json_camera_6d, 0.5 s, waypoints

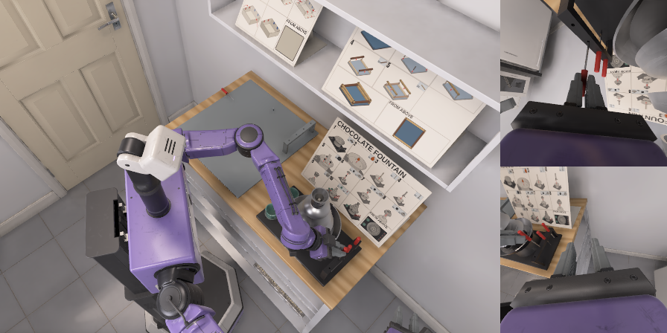R 429 412 1005, 40 -36 85, 89 39 -25, 31. L 292 273 1183, 77 37 53, 4 -85 53, 12. Base. Camera 1325, 0 -53 -85
{"right": {"position": [0.429, 0.412, 1.005], "rotation": [0.244, -0.848, -0.470, 0.886, 0.392, -0.249], "gripper": 0.031}, "left": {"position": [0.292, 0.273, 1.183], "rotation": [-0.642, 0.380, 0.666, 0.044, -0.849, 0.527], "gripper": 0.012}, "base": [0.000, 0.000, 0.000]}

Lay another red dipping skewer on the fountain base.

{"right": {"position": [0.429, 0.412, 1.005], "rotation": [0.244, -0.848, -0.470, 0.886, 0.392, -0.249], "gripper": 0.031}, "left": {"position": [0.291, 0.282, 1.196], "rotation": [-0.642, 0.381, 0.665, 0.044, -0.848, 0.528], "gripper": 0.000}, "base": [0.000, 0.000, 0.000]}
